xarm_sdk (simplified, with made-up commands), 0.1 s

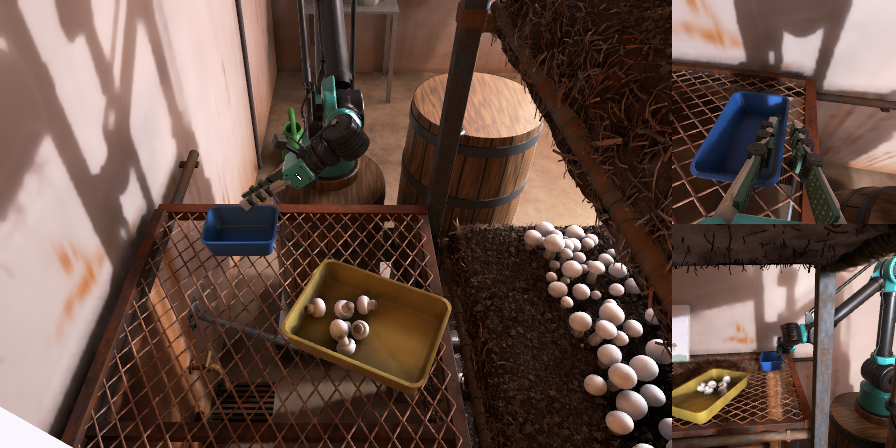R 373 404 1010, 82 10 -56, 2 -99 -15, 20. Camera 180 1212 1714, 0 -72 -70, -100 -1 0
arm.set_servo_cartesian([372.6, 403.6, 1010.2, -165.3, -54.8, -11.0])
arm.set_gripper_position(147)

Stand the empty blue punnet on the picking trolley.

arm.set_servo_cartesian([373.1, 398.3, 1045.1, -165.3, -54.8, -11.0])
arm.set_gripper_position(440)
